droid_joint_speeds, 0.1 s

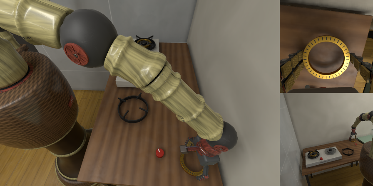R joints 21 71 22 39 0 48 -22, 757 -281 833, 0 0 -100, 1 -100 0, 113. Torso joints 406. Base. Camera 531 -429 1501, 2 64 -77, 100 -6 -3

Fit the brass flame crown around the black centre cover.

[-0.21, -0.57, 0.29, 0.51, -0.02, -0.18, 0.14, 0.23, 0.000, 0.000, 0.000, 0.00]
